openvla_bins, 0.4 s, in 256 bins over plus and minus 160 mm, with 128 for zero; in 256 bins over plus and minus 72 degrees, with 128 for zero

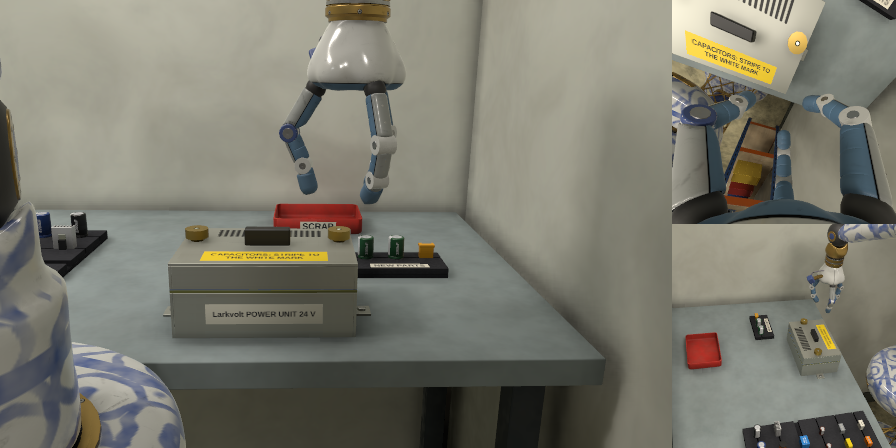R 18 -42 567, -1 97 26, 99 4 -9, 57, tips 0 -44 147, 28 16 147, -28 16 147. Base. Camera 274, 2 -96 -26

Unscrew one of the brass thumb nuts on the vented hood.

122 127 158 127 208 150 65 128 138 128 127 128 128 129 128 128 128 128 128
